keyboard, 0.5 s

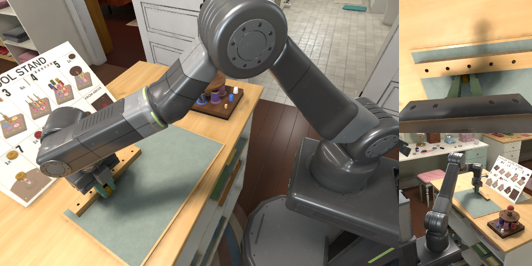R -281 517 314, 0 100 -1, 54 1 84, 17. Base. Camera 541, -5 71 70, 100 6 0

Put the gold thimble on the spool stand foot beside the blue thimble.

> d2 r49 w2 x9
